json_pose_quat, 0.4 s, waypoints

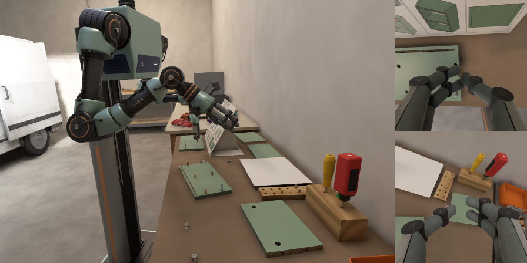R 482 -240 285, 73 12 -67, 44 -83 33, 14, tips 0 -16 145, 12 15 146, -12 15 147. L 245 299 90, 2 7 -100, 15 -99 -7, 0, tips 0 7 145, 12 -9 147, -12 -2 144. Base. Camera 533 -950 458, -21 94 -25, 98 21 -4
{"right": {"position": [0.482, -0.240, 0.285], "rotation": [0.062, 0.870, 0.281, 0.400], "gripper": 0.014, "thumb": [0.000, -0.016, 0.145], "index": [0.012, 0.015, 0.146], "middle": [-0.012, 0.015, 0.147]}, "left": {"position": [0.245, 0.299, 0.090], "rotation": [0.036, -0.997, -0.073, -0.014], "gripper": 0.000, "thumb": [0.000, 0.007, 0.145], "index": [0.012, -0.009, 0.147], "middle": [-0.012, -0.002, 0.144]}, "base": [0.000, 0.000, 0.000]}

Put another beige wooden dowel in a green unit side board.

{"right": {"middle": [-0.012, 0.014, 0.146]}, "left": {"position": [0.233, 0.313, 0.073], "rotation": [0.050, -0.996, -0.077, -0.012], "thumb": [0.000, -0.001, 0.141], "index": [0.012, 0.004, 0.141], "middle": [-0.012, 0.000, 0.143]}}
